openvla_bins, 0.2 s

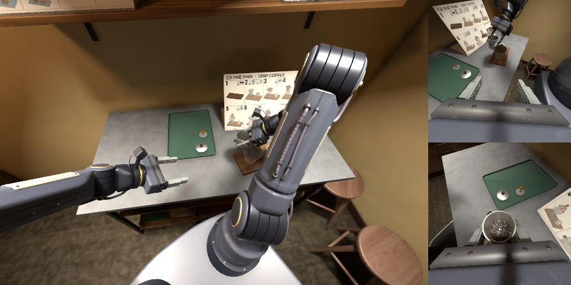R 120 -13 776, -67 32 67, 21 -78 59, 56. L -120 92 592, 74 -2 68, 50 69 -53, 79. Base. Camera 765, 0 -61 -80

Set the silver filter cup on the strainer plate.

154 138 124 128 124 124 119 128 128 128 128 128 128 182 128 128 128
